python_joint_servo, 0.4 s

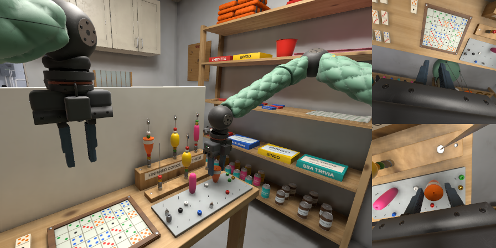R joints 116 29 -122 119 103 -64 78, 636 -35 62, 0 0 -100, 5 -100 0, 51. L joints -45 105 62 125 108 -97 51, 568 410 256, 0 0 -100, 5 -100 0, 24. Torso joints 539. Camera 215 438 401, 77 -58 -25, -60 -80 3
right.servo_j([2.030, 0.509, -2.123, 2.074, 1.791, -1.113, 1.357])
right.gripper.move(0.051)
left.servo_j([-0.782, 1.837, 1.085, 2.184, 1.886, -1.685, 0.896])
left.gripper.move(0.024)
torso.move(0.539)

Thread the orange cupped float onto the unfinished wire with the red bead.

right.servo_j([2.029, 0.509, -2.123, 2.072, 1.792, -1.114, 1.356])
right.gripper.move(0.049)
